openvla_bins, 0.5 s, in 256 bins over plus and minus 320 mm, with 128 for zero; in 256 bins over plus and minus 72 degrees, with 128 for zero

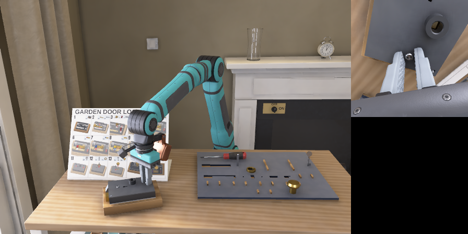R -106 230 1187, 3 94 33, -72 -21 67, 16. Camera 681, -3 -94 -33

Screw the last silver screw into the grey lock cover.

128 128 128 129 133 130 0
